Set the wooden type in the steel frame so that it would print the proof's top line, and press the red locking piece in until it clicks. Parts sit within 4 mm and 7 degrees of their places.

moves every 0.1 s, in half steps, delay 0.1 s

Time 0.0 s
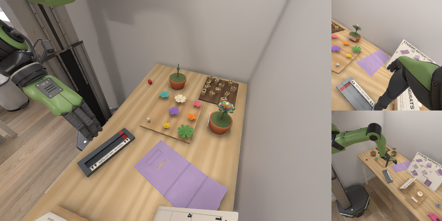C548 R441586318500600500587500451096t515488623i521606624m504606625r487607622e385474328

hold
Rm500498500
Ri498500500m500481499r500489501
Ri496500500m500456485r500458494
Ri495500500m502445462r502437467
Rm502459456r503450448
Ri498500500m502483469r502478458
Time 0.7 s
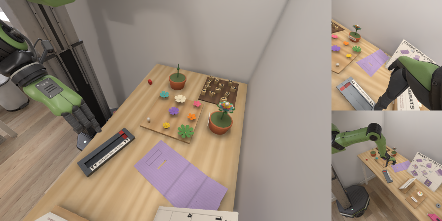C548 R441586318500600500587500451076t515488623i517605624m505552599r488550602e385474328

Rr501496479
Rm500499494r500499493
Rt500501500i500499500m500500496r500500495
R496498494498500499500t500509501i500491501
R486496485493502495500t500513501i500489501r500501498
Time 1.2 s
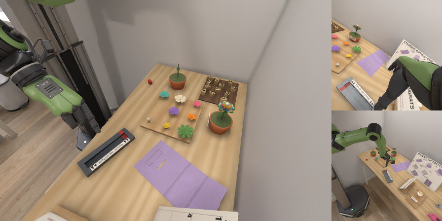C548 R441586317500600500587499451067t515491624i516602625m506544575r490540567e384474327

R474494476490504492500t500515501i500485501
R464494470486506491500t500513500i500486500
R458496468484508490500t500513500i500487500
R454498467484508492500t500514500i500488500
R451500470483510494500t500513500i500488500
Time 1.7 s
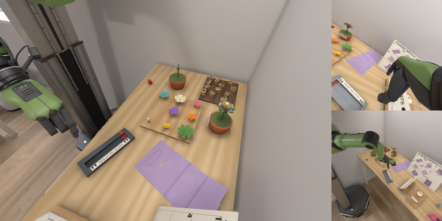C548 R432585309508599486583486447034t515513624i516580625m506544575r490540566e363482323

R449502476483512494500t500510500i500495500
R448506484484512497500t500502500i500495500
R449512488485512499500t500502500
R450516497487514502500t500500499
R453518502488514504500t500506499i500494499m500500497r500500498
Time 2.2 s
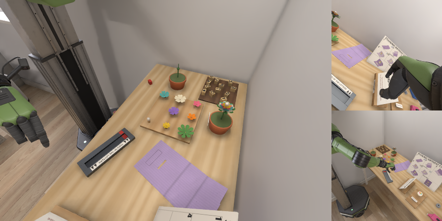C548 R418587304508595471576476440021t515521624i516572625m506544575r490540566e337501325

R459520509490514505500t500501500i500498500m500500499r500500499
R465520515494512504500t500505500i500495499m500500498r500500498
R473518516496508505500t500499501i499502501m500500502r500500501
R483514511496506505500i499502500
R491508507
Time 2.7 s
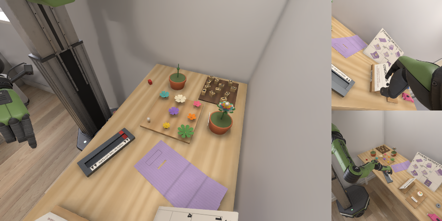C548 R409592307501594465571475434018t515524624i515570626m506543574r490540565e324521334

Rt500499500
hold
hold
hold
B500500495
B500500483
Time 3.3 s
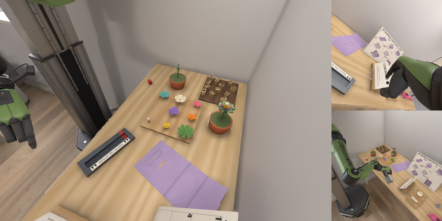C548 R409592307500594465571475434019t515523625i515571625m506544574r490540566e323522334

B500500467
R496500501500502500500 B500500452
R496500501 B500500440
B500500433
B500500431
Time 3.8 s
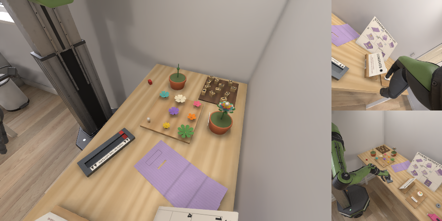C548 R385593303494594466559476423019t515523625i515571625m506544574r490540566e302523346

B500500434
B500500441
B500500452
B500500465
B500500481
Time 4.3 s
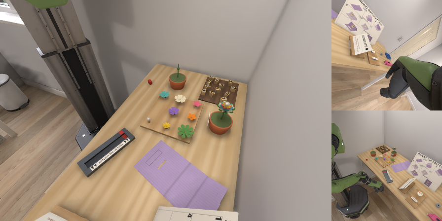C548 R352593305487594468540475412019t515523625i515571625m506544574r490540566e282523362

B504500495
R504500499500498500500 B516500501
B532500501
B545500500
B549500500
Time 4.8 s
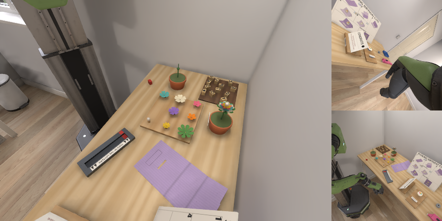C548 R354592298487594468539475411019t515523625i515571625m506544574r490540566e289523354

B547500500
B537500500
B522500500
B507500501
R495496507 B500500504
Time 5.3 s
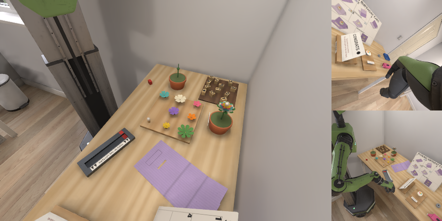C548 R367593281486594468539476411019t515523625i515571625m506544574r490540566e299522340

B498500510
B499500517
B500500524
B501500529
B500500534
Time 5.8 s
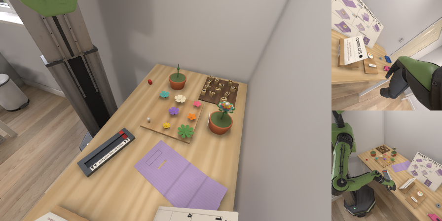C548 R373593282488594467543475413019t515523625i515571625m506544574r490540566e302522337

B500500539
B500500545
R502500501 B500500550
B500500554
B500500558
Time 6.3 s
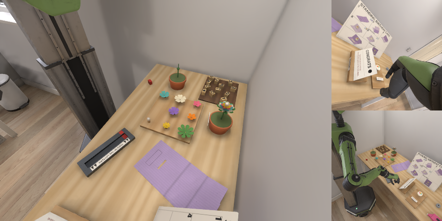C548 R399593281494594466558475422019t515523625i515571625m506544574r490540566e322523321

B500500563
B500500567
B500500570
R502500501 B500500574
B500500577
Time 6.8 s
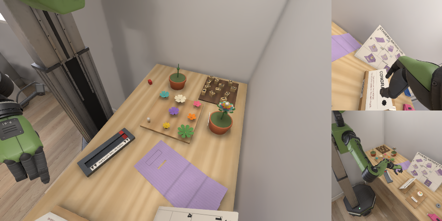C548 R436593288502594465575475439019t515523625i515571625m506544574r490540566e352523308

B500500579
B500500580
B500500583
B500500585
B500500586
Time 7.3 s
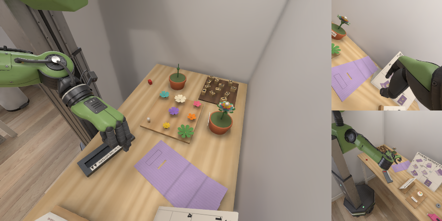C548 R472593305512594467589475462019t515523625i515571625m506544574r490540566e382523302

R501498503 B500500585
B500500585
B500500586
B500500585
B500500583
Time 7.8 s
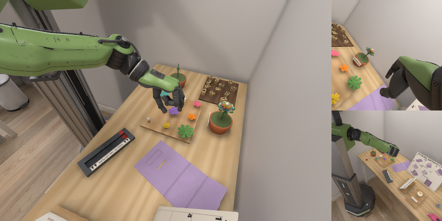C548 R510592342523594473597475496019t515523625i515571625m506544574r490540566e431523308

B500500581
B500500580
B500500577
B500500574
R500500500 B500500571
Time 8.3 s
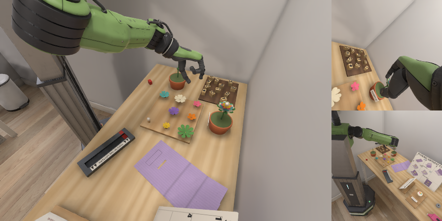C548 R530592382530594481594475525019t515523625i515571625m506544574r490540566e464523325

B500500568
B500500564
B500500559
B500500554
B500500550
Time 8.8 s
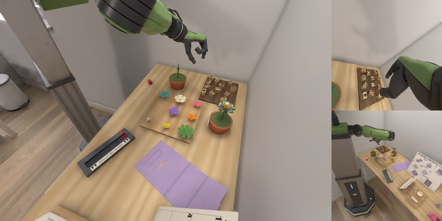C548 R537593417533594489585475547019t515523625i515571625m506544574r490540566e486523346

B500500546
B500500541
R500500500 B500500535
B500500529
B500500523
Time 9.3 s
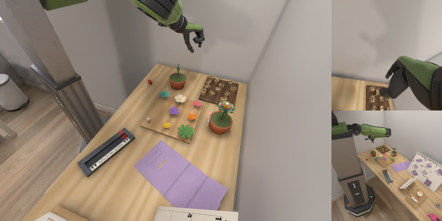C548 R537593440534594494577475559019t515523625i515571625m506544574r490540566e497523361

B500500518
R501500498 B500500512
B500500506
hold
hold
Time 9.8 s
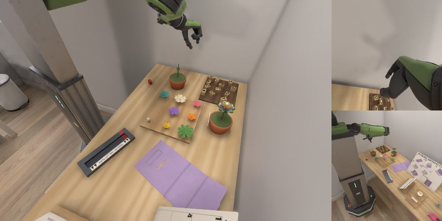C548 R536593447535594496574476563019t515523625i515571625m506544574r490540566e500522365

R502500501
R511506500501498503500
R522514499503494503500
R532520501502492505500
R539522497504490506500
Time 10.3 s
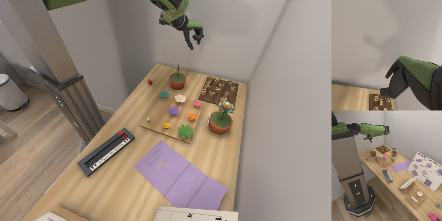C548 R539595447533594498572476565019t515523625i515571625m506544574r490540566e501519366

R544522494506488508500
R548520491505488510500
R546516489505488510500
R545514486505488510500
R544508484504488512500
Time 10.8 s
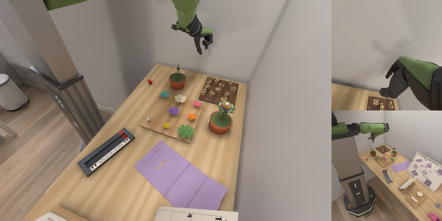C548 R551600445525597505567479572019t515523625i515571625m506544574r490540566e505513370

R543504481502488513500
R539498480502488513500
R537494479502488513500
R536488477502488513500
R532484475502488513500
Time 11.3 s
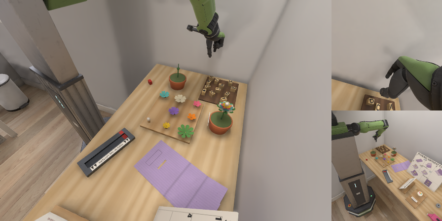C548 R561601440513599510561485578019t515523625i515571625m506544574r490540566e508507374

R530480475501490515500
R528474474500490517500
R526470475498490516500
R521466476498490516500
R519464477498490516500
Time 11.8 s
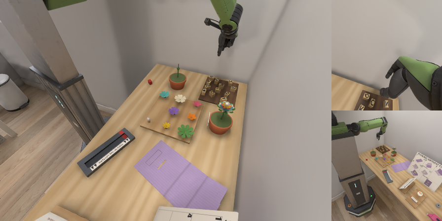C548 R569594432496599511554493584019t515523625i515571625m506544574r490540566e512501381

R514468479497492514500
R509474486499494510500
R507478492497496508500
R504488495
R501496498
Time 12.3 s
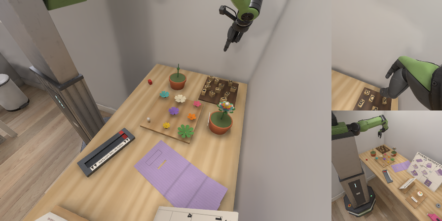C548 R572586428485598508549500587019t515523625i515571625m506544574r490540566e513498385

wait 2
R498498499500500500500
R497500501
R499506502e500506500
R500516500e500518500
R500528500e500530500
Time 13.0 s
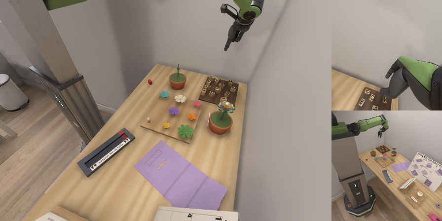C548 R572587428485598508549500587019t515523625i515571625m506544574r490540566e513498385

R500540500e500538500
R500548500e500544500
R502554501e499546497
R502550501e501546498
R502548501e500544500
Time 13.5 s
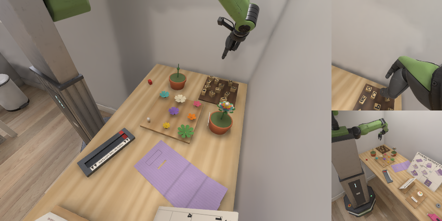C548 R572599427485599508549500587019t515523625i515571625m506544574r490540566e513512384

R502544501e500544500
R502544501e500544500
R502546501e500544500
R501544503e500544500
R501546503e500544500
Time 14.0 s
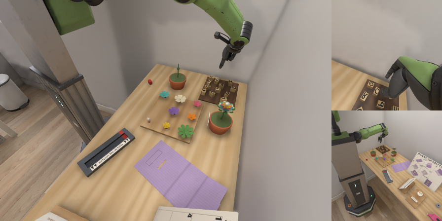C548 R572612427485599508549500587019t515523625i515571625m506544574r490540566e513524384

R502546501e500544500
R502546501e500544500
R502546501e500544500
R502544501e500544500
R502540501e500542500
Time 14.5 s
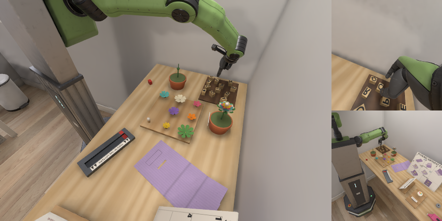C548 R572623428485599508549500587019t515523625i515571625m506544574r490540566e513534384

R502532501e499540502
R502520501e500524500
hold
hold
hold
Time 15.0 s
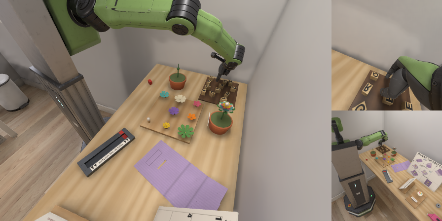C548 R572630428485598508549500587019t515523625i515571625m506544574r490540566e513542385

hold
hold
R499496502
R499492502501498503500
R500488500
R501488498503498503500
